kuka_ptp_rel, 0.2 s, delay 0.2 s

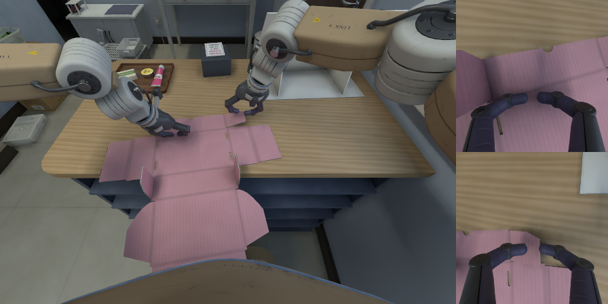R joints 102 -2 -113 54 -56 14 -120, 559 -42 887, 27 24 -93, 8 -97 -23, 17, tips 0 -15 130, 0 19 134. L joints 98 31 -104 103 -60 -15 -112, 481 165 865, 38 -20 -91, -7 -98 19, 13, tips 0 16 129, 0 -14 129. Torso joints 451. Base. Head 0 54. Camera 98 0 1310, 58 0 -82, 0 -100 0

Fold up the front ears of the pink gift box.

R: PTP_REL {A1 -0.57, A2 -0.14, A3 -0.27, A4 -0.26, A5 0.65, A6 -0.41, A7 -0.25}
R: GRIP(0.5)
R: SET_index({index_x 0.0, index_y -1.1, index_z -1.9})
L: PTP_REL {A1 -0.01, A2 0.04, A3 -0.01, A4 0.07, A5 0.00, A6 -0.04, A7 0.02}
L: GRIP(17.8)
